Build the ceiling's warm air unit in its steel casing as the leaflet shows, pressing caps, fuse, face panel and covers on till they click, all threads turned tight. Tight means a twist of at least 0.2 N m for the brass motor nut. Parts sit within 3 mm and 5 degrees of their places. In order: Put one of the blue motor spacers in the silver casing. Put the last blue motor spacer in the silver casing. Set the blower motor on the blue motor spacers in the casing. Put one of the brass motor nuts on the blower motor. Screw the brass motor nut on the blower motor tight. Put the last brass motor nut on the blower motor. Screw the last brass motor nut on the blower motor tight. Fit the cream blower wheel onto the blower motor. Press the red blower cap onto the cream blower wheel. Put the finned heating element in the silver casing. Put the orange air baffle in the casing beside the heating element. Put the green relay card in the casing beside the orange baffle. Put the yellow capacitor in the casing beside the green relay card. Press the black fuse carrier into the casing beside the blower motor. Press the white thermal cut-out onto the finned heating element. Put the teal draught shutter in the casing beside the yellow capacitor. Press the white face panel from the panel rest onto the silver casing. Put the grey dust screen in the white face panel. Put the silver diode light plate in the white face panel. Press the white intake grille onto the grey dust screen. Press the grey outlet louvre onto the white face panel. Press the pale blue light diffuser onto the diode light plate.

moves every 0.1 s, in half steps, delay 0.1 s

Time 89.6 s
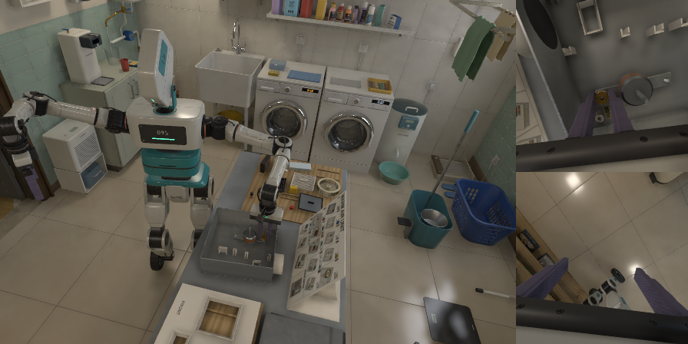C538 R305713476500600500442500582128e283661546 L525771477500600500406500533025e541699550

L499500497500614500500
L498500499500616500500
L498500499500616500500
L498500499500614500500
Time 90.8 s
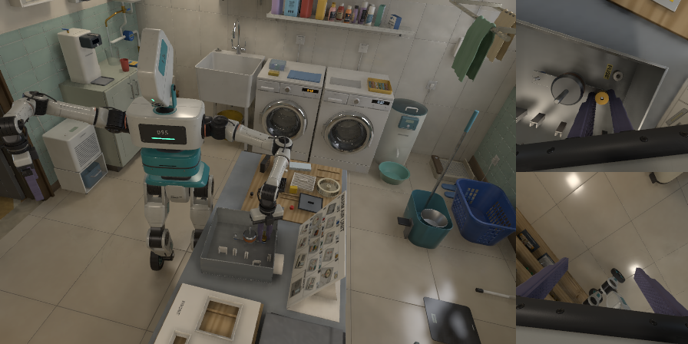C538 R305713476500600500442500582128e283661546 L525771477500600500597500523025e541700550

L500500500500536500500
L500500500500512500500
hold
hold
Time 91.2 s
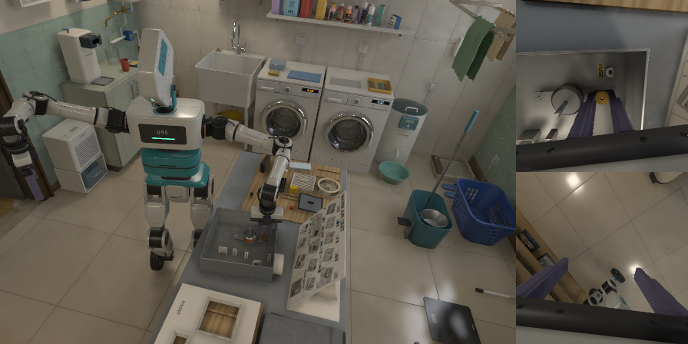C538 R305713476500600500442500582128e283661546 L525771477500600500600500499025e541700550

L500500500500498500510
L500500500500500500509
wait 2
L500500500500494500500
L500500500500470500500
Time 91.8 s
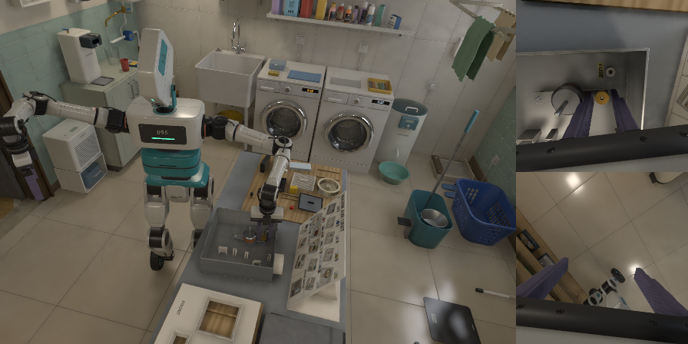C538 R305713476500600500442500582128e283661546 L524771477500600500600500499034e541700550

L500500500500440500500
L500500500500412500500e501492498
L500500500500394500500
L500498500500388500500
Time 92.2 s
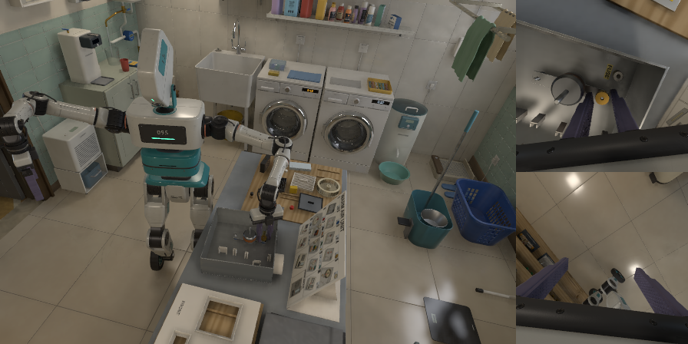C538 R305713476500600500442500582128e283661546 L524772477500600500592500540034e541699550

L499500502502386501500
L500500500500386500500
L501500498500386500500
L500500500499386502500
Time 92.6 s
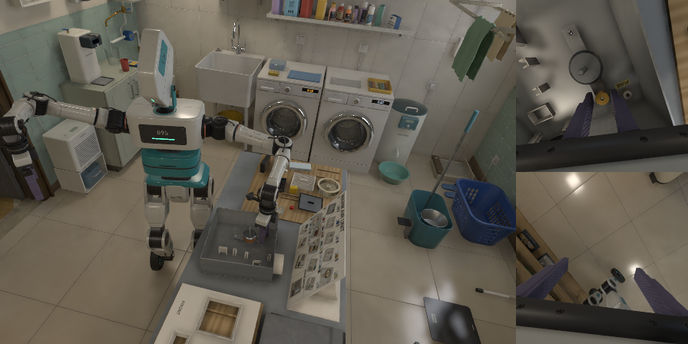C538 R305713476500600500442500582128e283661546 L524771477500600500530500596034e541699550

L500500500500384500500
L500500500500384500500
L498500499500386500500
L500500500500386500500
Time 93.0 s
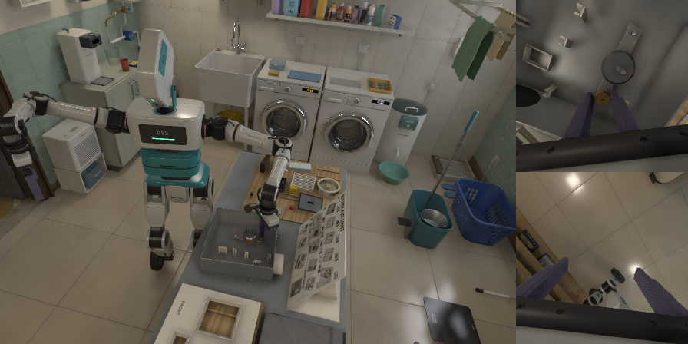C538 R305713476500600500442500582128e283661546 L524771477500600500437500577034e541700550

L500500500500386500500e500496500
L500500500500386500500
L500500500500384500500
L500502500500384500500
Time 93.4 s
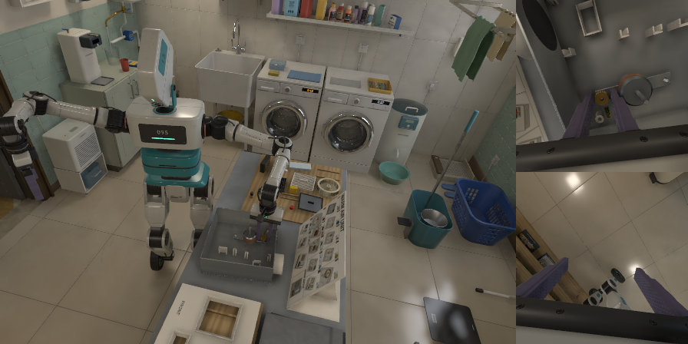C538 R305713476500600500442500582128e283661546 L524771477500600500400500502034e541700550

L500500500500386500500
L500500500500386500500
L500500500500386500500
L500500500500386500500e501492498
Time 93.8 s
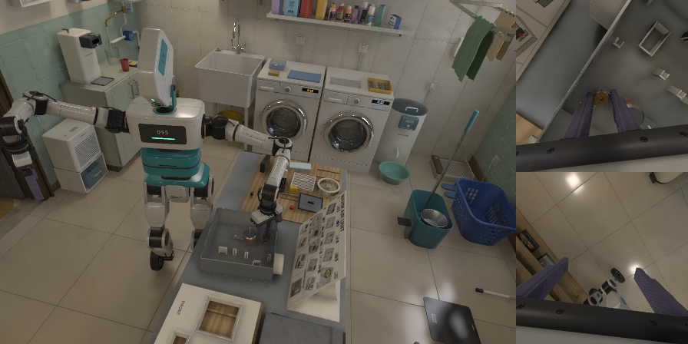C538 R305713476500600500442500582128e283661546 L524771477500600500427499432034e541700551

L500500500500386500500
L500498500500386500500
L502500501502384501500
L500500500502384501500
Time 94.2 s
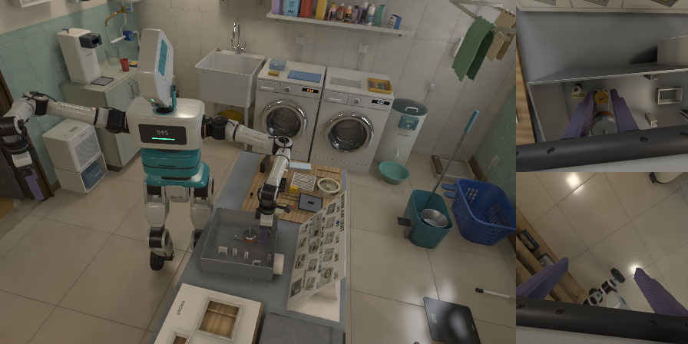C538 R305713476500600500442500582128e283661546 L524771477500600499504499400034e541700551

L500500500502390501500
L500500500500410500500
L500500500500434500500
L500500500500464500500
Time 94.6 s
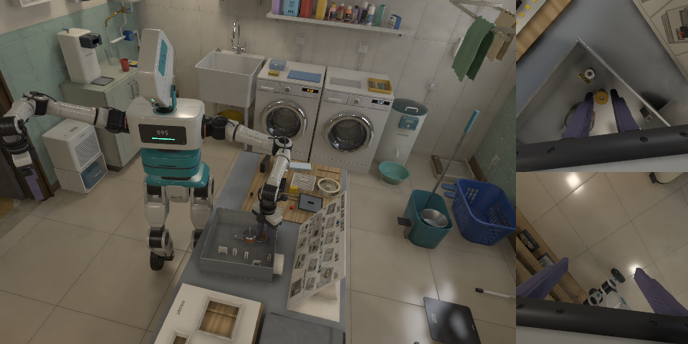C538 R305713476500600500442500582128e283661546 L525771477500600500575500433034e541700551

L500500500500488500500
hold
hold
L500500500500500500467
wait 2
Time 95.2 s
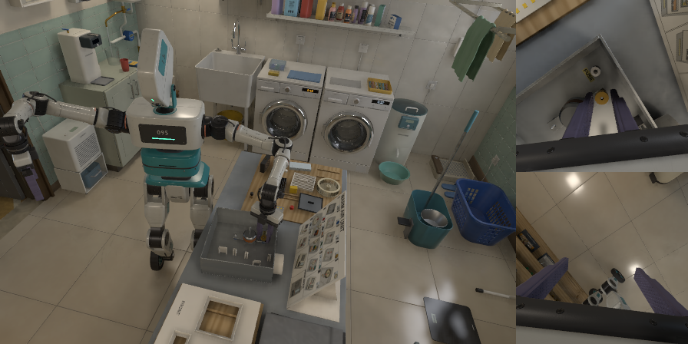C538 R305713476500600500442500582128e283661546 L525771477500600499585500447034e541700551

hold
hold
hold
L500500500500516500500
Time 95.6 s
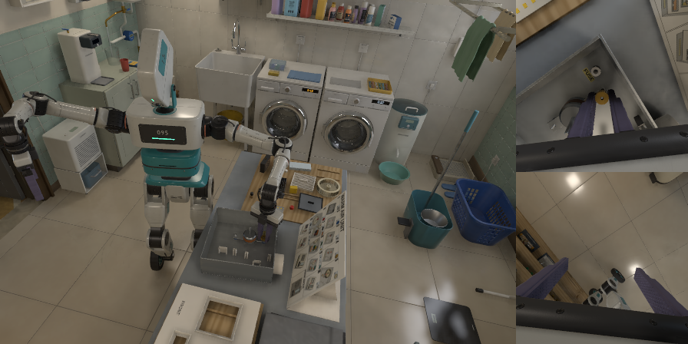C538 R305713476500600500442500582128e283661546 L524771477500600499585500447025e541700551

L500500500500544500500
L500500500500574500500
L498500499500598500500
L498500499500610500500
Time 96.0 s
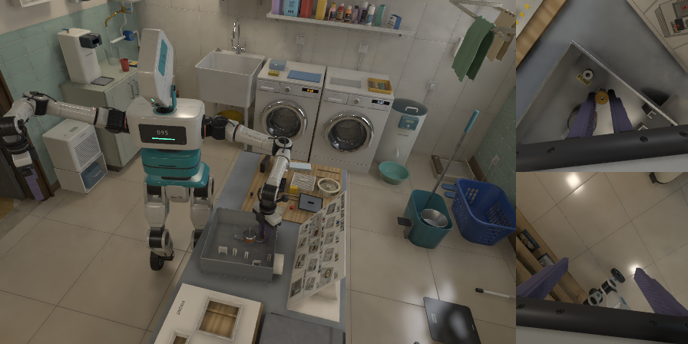C538 R305713476500600500442500582128e283661546 L524771477499600500556500417025e541700551

L499500497500614500500
L499500497500614500500e500496500
L499500497498614499500
L499500497498616499500
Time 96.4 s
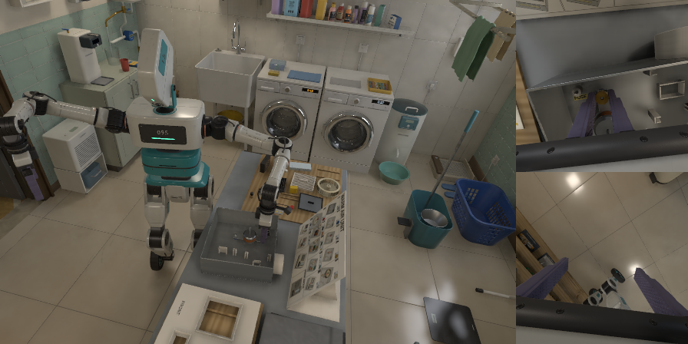C538 R305712476500600500442500582128e283661546 L524771477500600500474500403025e541700550

L499500497500616500500
L499500497500614500500
L499500497499614502500
L499500497499616502500
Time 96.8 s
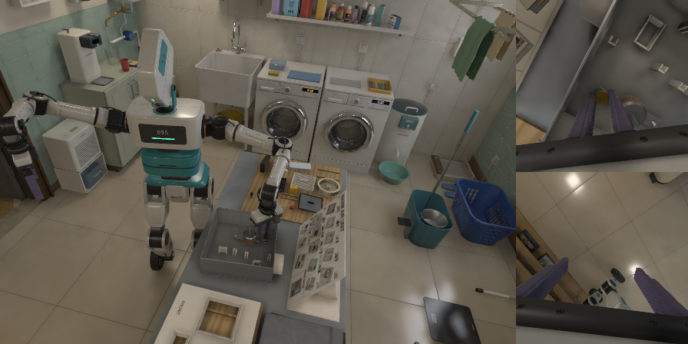C538 R305713476500600500442500582128e283661546 L524771477500600500405500468025e541700550

L498500499497616501500e502492501
L496500498497614501500
L496500498499614502500
L496500498500616500500
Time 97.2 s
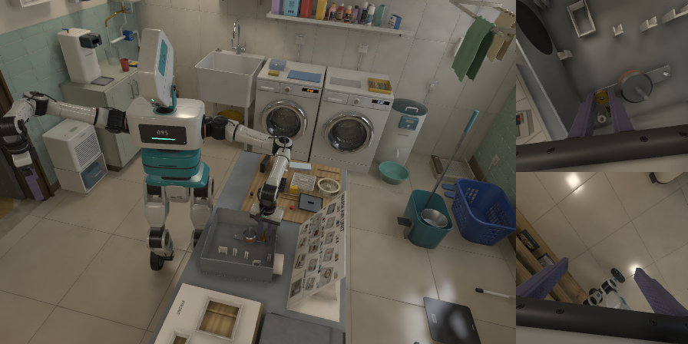C538 R305713476500600500442500582128e283661546 L525771477500600500409500542025e541699550

L498500499500616500500
L498500499499614502500
L498500499499614502500
L498500499500616500500
